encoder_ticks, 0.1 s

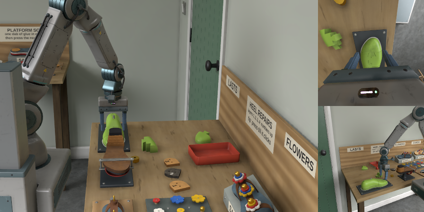R joints 60 23 21 125 -13 34 -36, 358 -261 80, 0 1 -100, -12 99 1, 71. Torso joints 485. Base. Camera -1253 -422 709, 95 -1 -32, -1 -100 2
2729,2304,2289,3476,1897,2438,1636,71,485,0,0,2048

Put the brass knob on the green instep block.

2816,2244,2346,3467,1954,2495,1472,53,485,0,0,2048
